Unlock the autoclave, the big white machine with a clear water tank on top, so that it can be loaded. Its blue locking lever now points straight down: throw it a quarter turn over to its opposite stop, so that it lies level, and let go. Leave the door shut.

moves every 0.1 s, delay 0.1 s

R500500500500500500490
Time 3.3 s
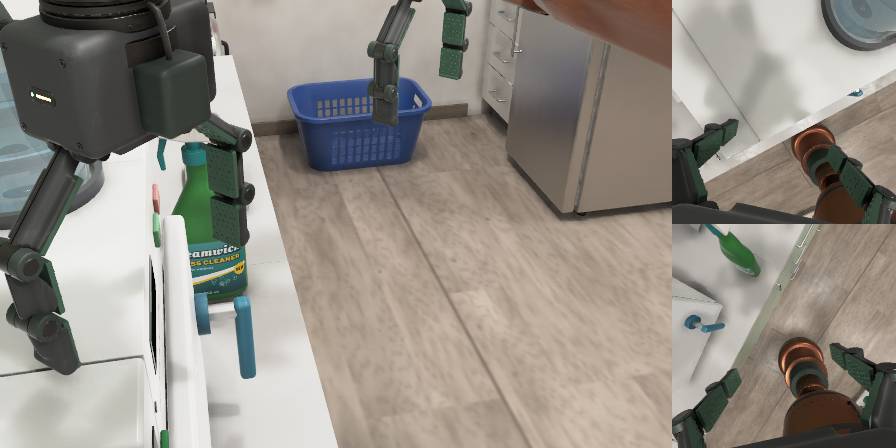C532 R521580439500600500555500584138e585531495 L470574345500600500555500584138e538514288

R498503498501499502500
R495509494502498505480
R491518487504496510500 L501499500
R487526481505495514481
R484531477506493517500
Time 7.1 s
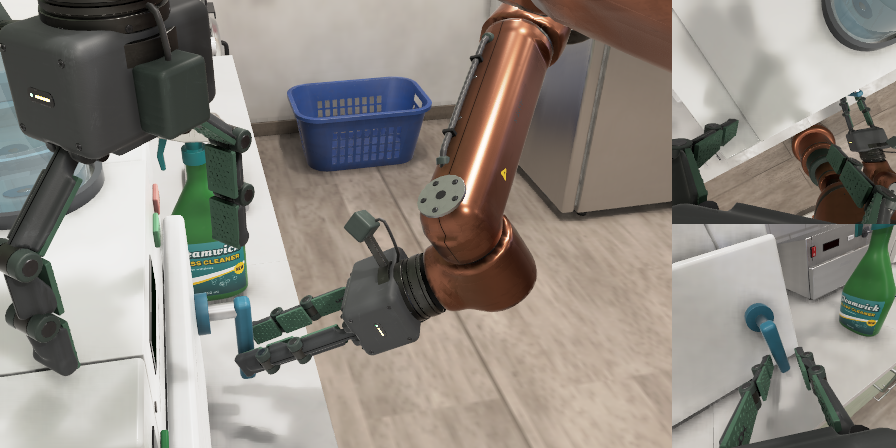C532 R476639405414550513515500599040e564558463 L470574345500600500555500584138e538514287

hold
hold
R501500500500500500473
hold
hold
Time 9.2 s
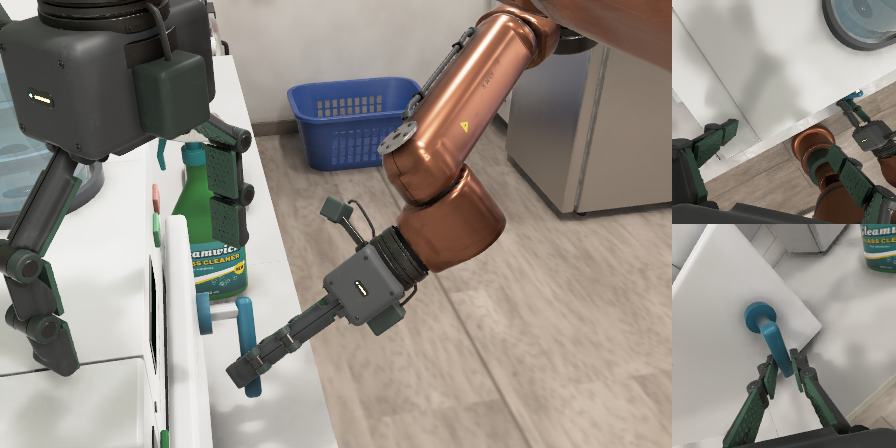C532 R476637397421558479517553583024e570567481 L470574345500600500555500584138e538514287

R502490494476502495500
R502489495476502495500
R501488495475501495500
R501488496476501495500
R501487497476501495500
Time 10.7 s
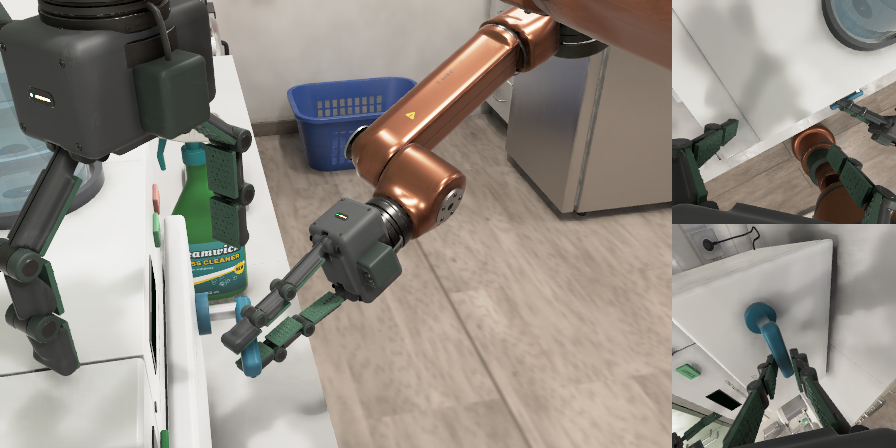C532 R477625391431528434533594506024e577571494 L470574345500600500555500584138e538514287

hold
hold
hold
R501499501500500500500
hold
hold
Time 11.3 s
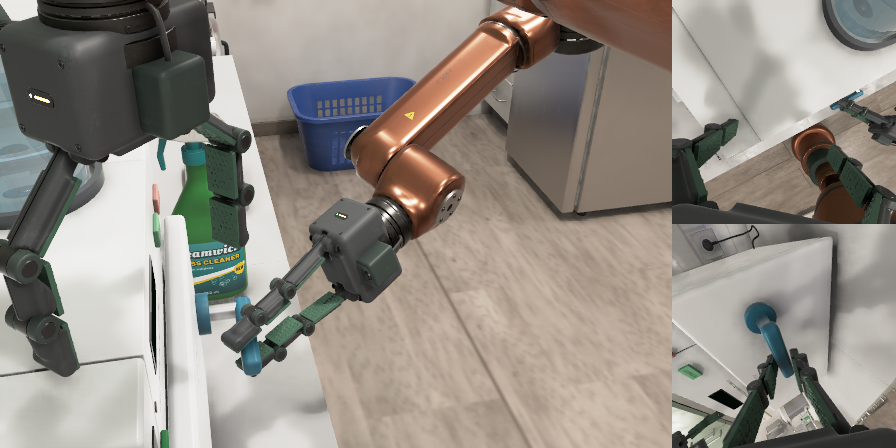C532 R477625391431528434533594506024e577571494 L470574345500600500555500584138e538514288

hold
R501499500500500500500
hold
hold
hold
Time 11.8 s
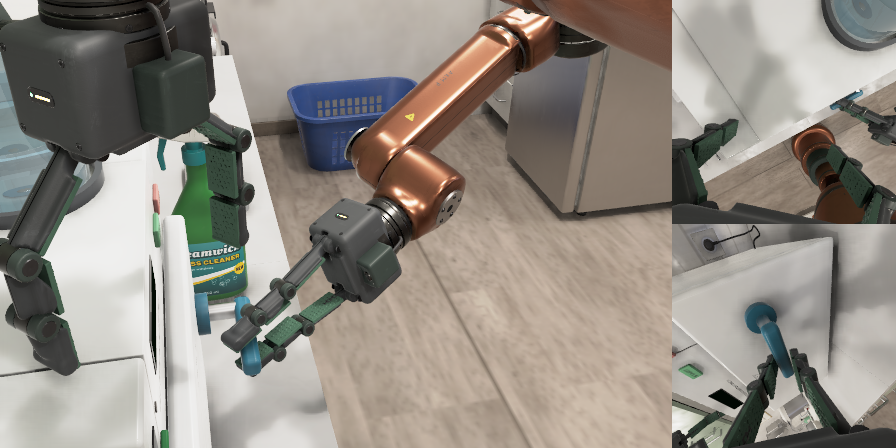C532 R477625391430528434532595506023e577572494 L470574345500600500555500584138e538514287

R501499500500500499518
hold
hold
R501500500500500500500
hold
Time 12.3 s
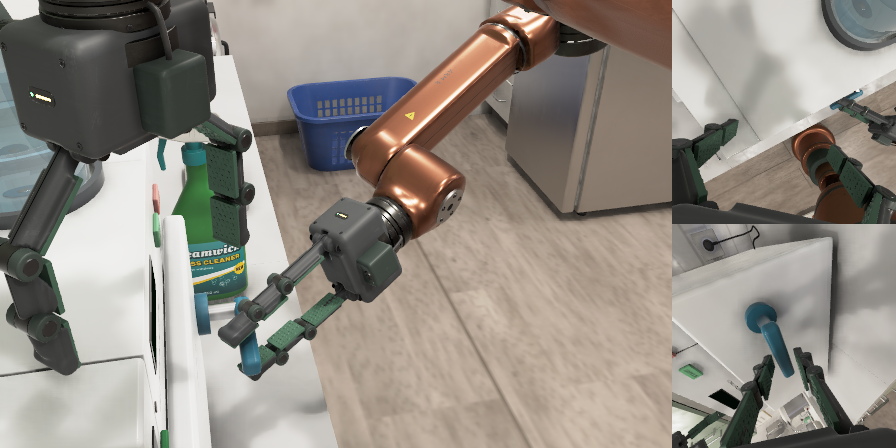C532 R477624391431528434533594506042e577571494 L470574345500600500555500584138e538514287

hold
R502499502500500500506
R509496510501500499500
R517492519502501499517
R529486530
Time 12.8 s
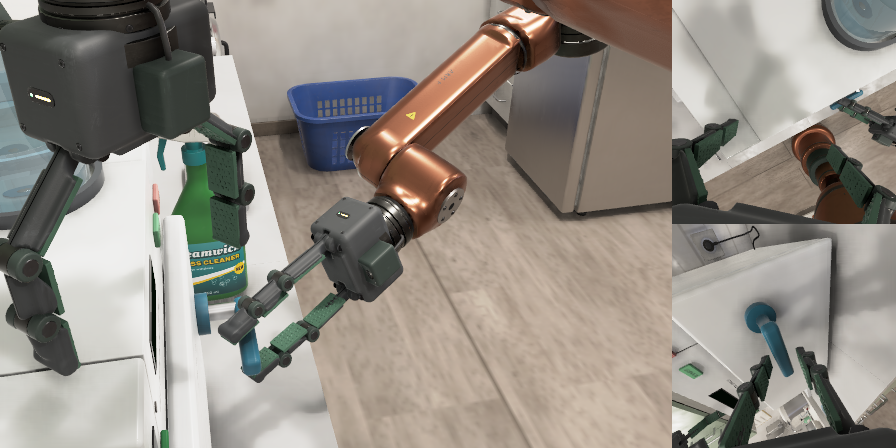C532 R479624392431529434533594506049e579572498 L470574345500600500555500584138e538514287

R538484536500500500515
R540482537
R537485532500499500509
R530488524
R522491517 L500500500
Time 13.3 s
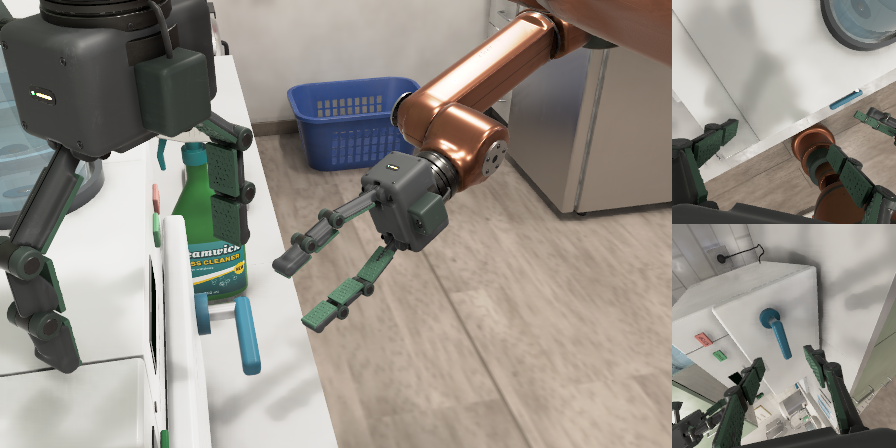C532 R494617408430530435533594507072e596573515 L470574345500600500555500584138e538514287

R514495509
hold
hold
hold
hold
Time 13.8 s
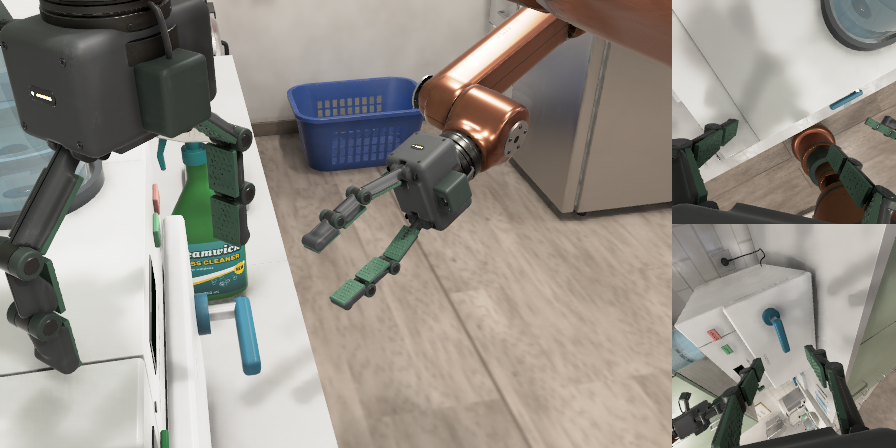C532 R498616411431530435534594507072e598569517 L470574345500600500555500584138e538514288

hold
hold
R501499499
hold
hold
hold
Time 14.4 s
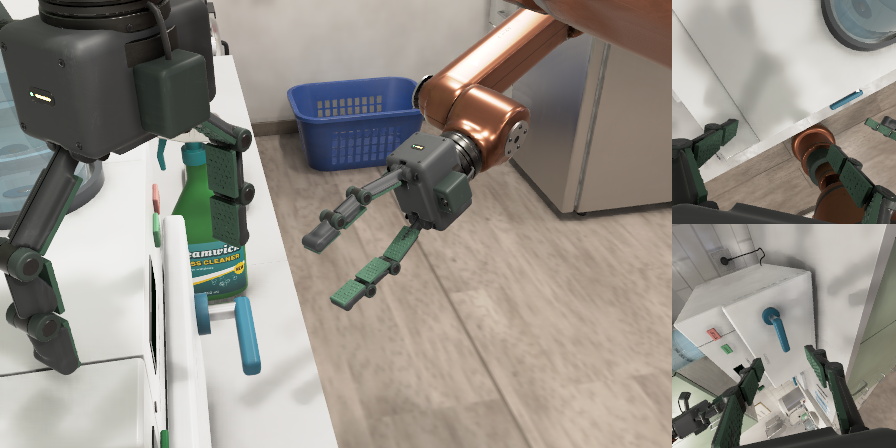C532 R498615411431530434534594507072e599570517 L470574345500600500555500584138e538514288

hold
hold
hold
hold
hold
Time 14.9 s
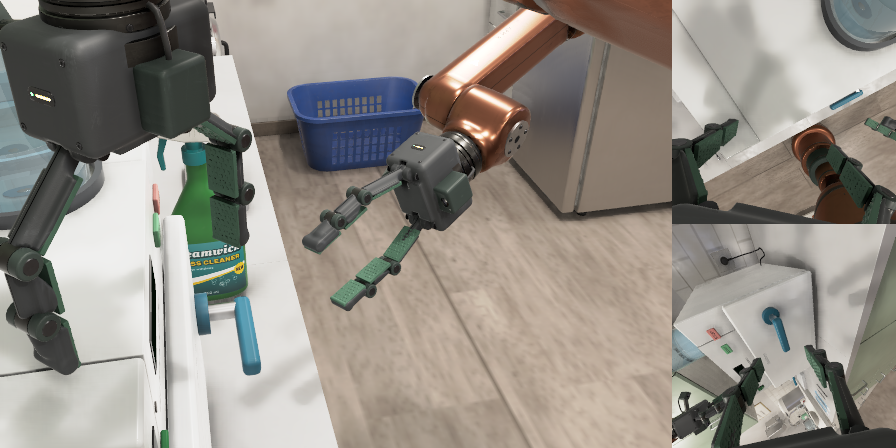C532 R498615411431530434534594507072e599570517 L470574345500600500555500584138e538514288

hold
hold
